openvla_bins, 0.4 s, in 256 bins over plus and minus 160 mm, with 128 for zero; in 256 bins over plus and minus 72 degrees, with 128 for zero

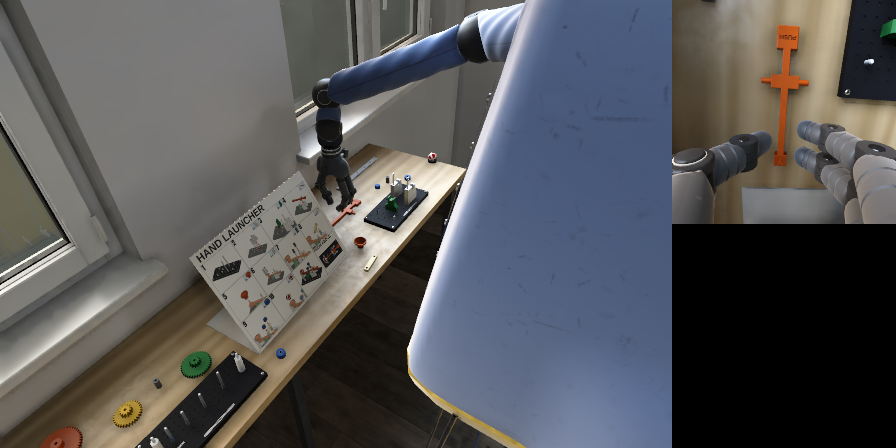R 0 -74 1477, 7 78 62, 81 31 -49, 24, tips 0 -24 176, 15 22 178, -15 22 178. Base. Camera 1701, -8 -78 -62

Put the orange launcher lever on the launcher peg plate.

129 143 140 127 129 127 40 128 128 128 128 128 128 128 128 128 128 128 128
